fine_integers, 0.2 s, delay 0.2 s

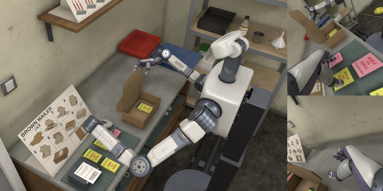R 623 -225 139, 0 87 -50, 100 0 0, 48, tips 15 15 124, 21 78 126, 4 79 125, -13 79 121, -28 81 109. L 537 288 84, 0 -1 -100, 0 100 -1, 74, tips 15 -3 125, 21 -92 125, 4 -92 126, -13 -92 121, -27 -93 108. Base. Camera -51 1076 1346, 31 -65 -69, -88 -48 5
62341,-22464,13916,-15807,-15876,-9122,4842,1477,1517,12450,2135,7839,12574,373,7878,12525,-1272,7910,12143,-2761,8111,10909,53738,28755,8393,43,-31409,86,7418,1500,-255,12460,2114,-9152,12542,363,-9193,12557,-1299,-9248,12138,-2747,-9278,10793,0,0,0

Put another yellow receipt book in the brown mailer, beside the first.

62373,-22482,13894,-15800,-15872,-9121,4871,1500,1563,12450,2132,7857,12575,378,7847,12520,-1269,7928,12145,-2767,8126,10907,56065,30770,6486,43,-31438,-21,7697,1501,-104,12457,2111,-9267,12540,368,-9325,12555,-1295,-9376,12134,-2813,-9459,10735,0,1,0
